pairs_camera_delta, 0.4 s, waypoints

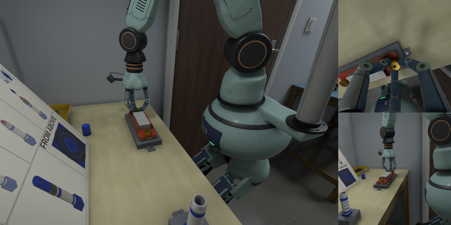R -134 -16 646, -7 89 45, 51 -35 79, 19, tips 0 -17 146, 15 9 146, -16 9 146. Base. Camera 337, 7 -89 -45

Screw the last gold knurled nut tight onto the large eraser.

position x=+1 y=+0 z=+1 rotation rx=-3.3 ry=+44.6 rz=+22.1 grip=-15 thumb thumb_x=+0 thumb_y=+8 thumb_z=-3 index index_x=-10 index_y=-4 index_z=-5 middle middle_x=+10 middle_y=-6 middle_z=-4
